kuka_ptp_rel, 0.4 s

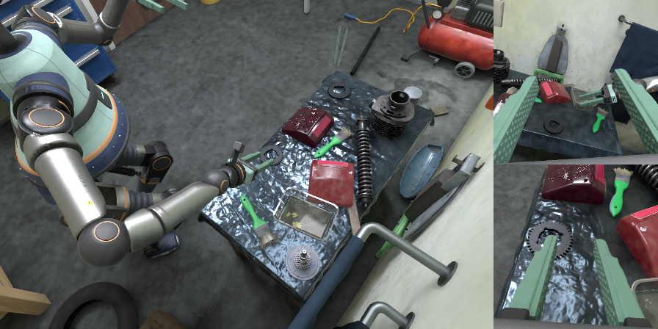R joints 55 80 -88 104 -122 6 17, 504 -337 139, 74 36 -57, 45 -89 2, 38. L joints 31 41 -11 125 -87 52 3, 442 82 443, 41 -91 -7, -83 -41 39, 80. Torso joints 223. Camera 330 -799 905, 13 52 -85, 90 -42 -12

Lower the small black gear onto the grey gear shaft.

R: PTP_REL {A1 10.16, A2 -12.17, A3 -21.35, A4 -14.22, A5 7.56, A6 -12.48, A7 -5.43}
L: PTP_REL {A1 0.10, A2 0.02, A3 -0.01, A4 0.00, A5 0.00, A6 0.02, A7 0.09}
